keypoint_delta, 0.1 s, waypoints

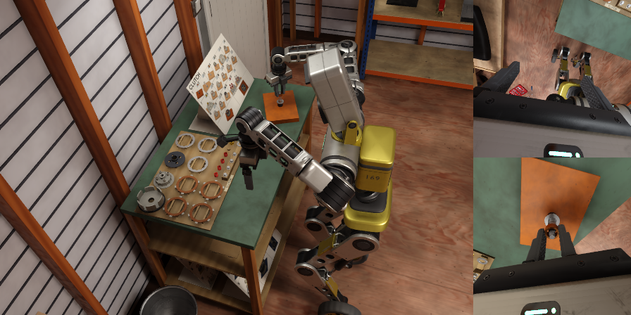R 62 1419 1641, 1 100 -1, 88 0 48, 23. L -51 1060 881, 0 100 0, 27 0 96, 110. Base. Camera 1527, -7 75 66, 100 10 0

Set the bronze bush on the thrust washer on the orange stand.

R500505499520501513480501491 L500500500 B500500500
